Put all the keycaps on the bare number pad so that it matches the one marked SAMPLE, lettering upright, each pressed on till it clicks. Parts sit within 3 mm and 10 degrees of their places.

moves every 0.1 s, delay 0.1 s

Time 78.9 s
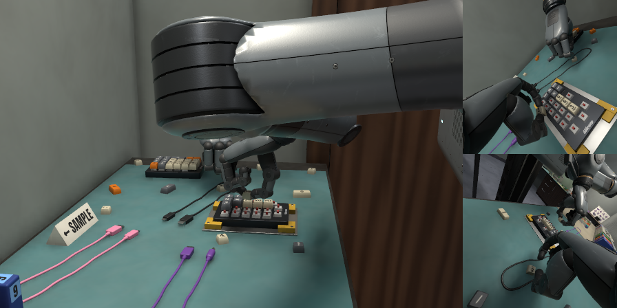C515 R493581497500600500531500405009t518528607i525564609m506544575r487540567e566511519 L507576446500600501592500462004t517469607i525441609m506455566r487458558e494514352

L514500502499478500500e505510529
L512500502499480500500e505503527
L511502502500483500500e504494524
L508507502500488500500e503489519
L505512501500493500500e502489513
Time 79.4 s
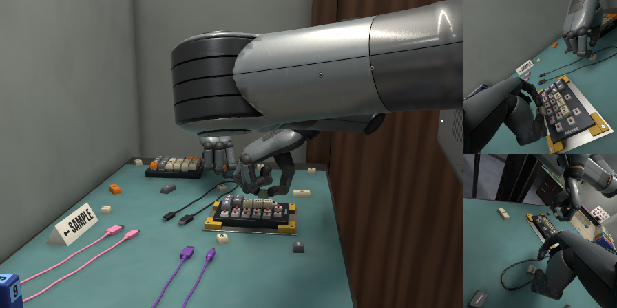C515 R493582497500600500531500405009t518528607i525564609m506544575r487540567e566511519 L514576447500600500600500499004t517469607i525441609m506455566r487458558e496516366

L502510500e501494506
L500506500
L500503500
hold
hold
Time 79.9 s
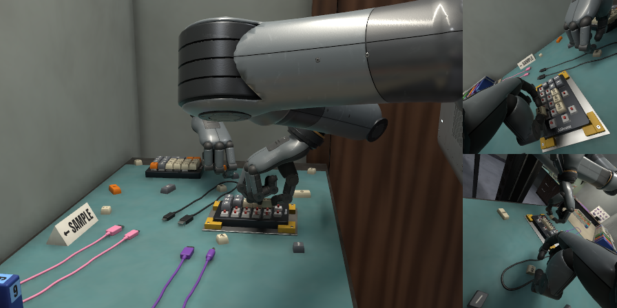C515 R493581497500600500531500405009t518528607i525564609m506544575r487540567e566511519 L515580447500600500600500505004t517469607i525441609m506455566r487458558e497514370

hold
L500501500
L500503500500501500500
L500505500
L500506499
L500505499
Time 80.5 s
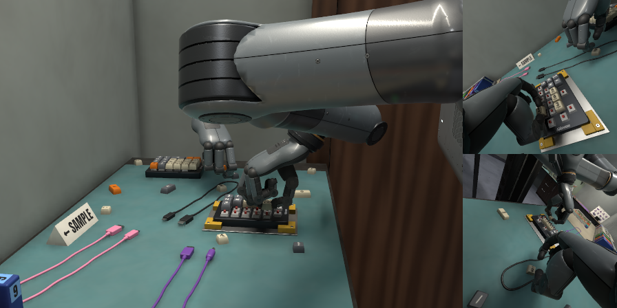C515 R493581497500600500531500405009t518528607i525564609m506544575r487540567e566511519 L515582447500600500600500504004t517469607i525441609m506455566r487458558e497515370

L500503500
L500502500
L500502500i500502499
Lt500499500i500501500
Lt500501500i500499500
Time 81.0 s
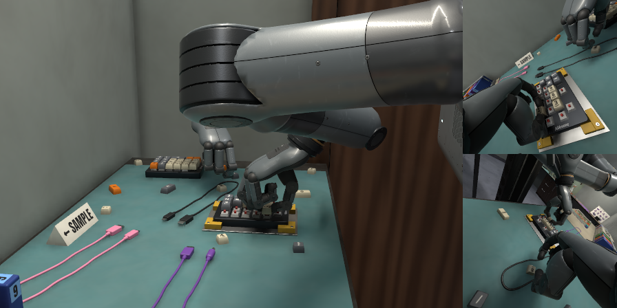C515 R493581497500600500531500405009t518528607i525564609m506544575r487540567e566511519 L515583447500600500600500504004t517469607i525441609m506455566r487458558e497515370

Lt500502500
Lt500503500i500498500
Lt500503500i500497500
Lt500502500i500497500m500500501r500500501
Lt501500500m500501505r500501504
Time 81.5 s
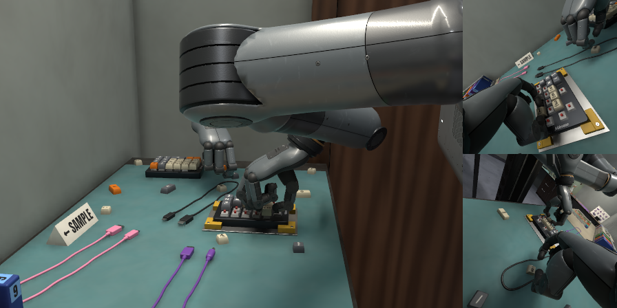C515 R493581497500600500531500405009t518528607i525564609m506544575r487540567e566511519 L515583447500600500600500504009t517472607i525438609m506455566r487458558e497515370

Lm500500506r500501505
Li500499500m500500506r500501505
Lm500500504r500501504
Lm500500503r500501503
hold
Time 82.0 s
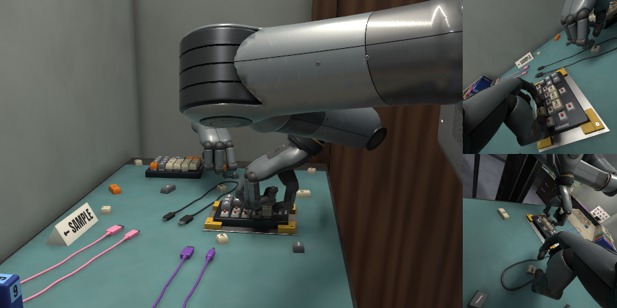C515 R493581497500600500531500405009t518528607i525564609m506544575r487540567e566511519 L515583447500600500600500504009t518472607i526436609m506456573r487460565e497515370

Lm500500501r500500501
L500495500r500500501
L501491500
L505492498
L508496497
L509499497
